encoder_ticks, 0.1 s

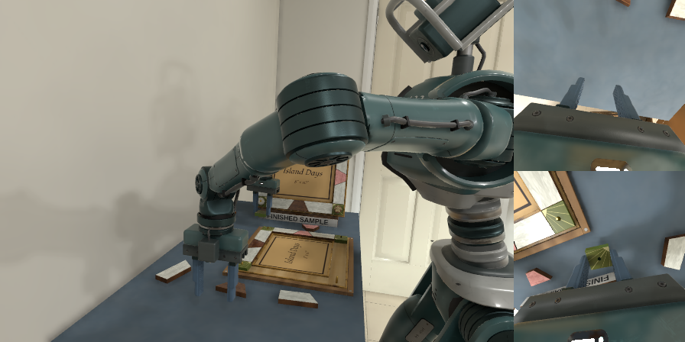R joints 80 52 -101 71 -90 69 -63, 529 -383 56, 1 0 -100, 99 -13 1, 39. L joints 96 48 -118 99 -90 66 -40, 461 253 85, 0 0 -100, -100 0 0, 54. Torso joints 430. Base. Camera 237 835 430, 25 -95 -18, -97 -26 4
2961,2636,896,2855,1028,2837,1331,39,3136,2596,702,3174,1024,2794,1589,54,430,0,0,2048

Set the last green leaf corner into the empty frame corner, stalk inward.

2997,2673,860,3033,994,2836,1602,30,3136,2596,702,3174,1024,2794,1589,54,430,0,0,2048
